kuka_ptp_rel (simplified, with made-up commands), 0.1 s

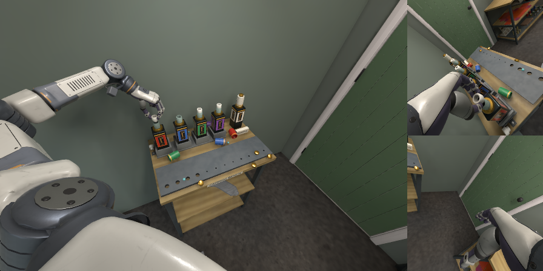R joints -1 142 -33 122 -31 7 162, 428 -456 270, 0 0 -100, 100 0 0, 96, tips 15 -12 123, 21 106 124, 4 106 125, -13 107 122, -28 104 102. L joints 55 92 -53 88 123 -71 -59, 453 516 249, 0 -1 -100, -64 77 -1, 18, tips 15 -29 124, 24 -63 125, 6 -61 125, -10 -42 56, -22 -42 51. Torso joints 727. Base. Head 32 44. Camera 120 44 642, 61 38 -70, 53 -85 0

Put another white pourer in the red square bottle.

L: PTP_REL {A1 -0.02, A2 -0.02, A3 0.01, A4 -0.09, A5 0.01, A6 -0.03, A7 -0.07}
L: GRIP(3.4)
